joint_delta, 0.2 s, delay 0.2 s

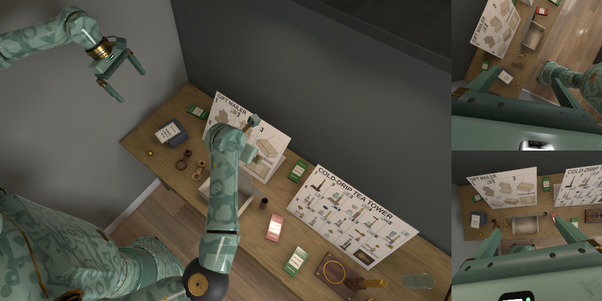R joints 108 34 -94 72 -117 93 2, 615 -218 558, 40 8 -91, 17 -99 -1, 110. L joints 130 31 -120 69 -68 91 -72, 539 175 626, 11 -39 -91, -96 -27 0, 110. Torso joints 517. Base. Camera 324 -438 1280, 32 32 -89, 66 -75 -3

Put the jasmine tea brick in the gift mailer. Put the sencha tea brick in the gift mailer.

R499499500496501500497500 L499498500497500500499500 B527492494
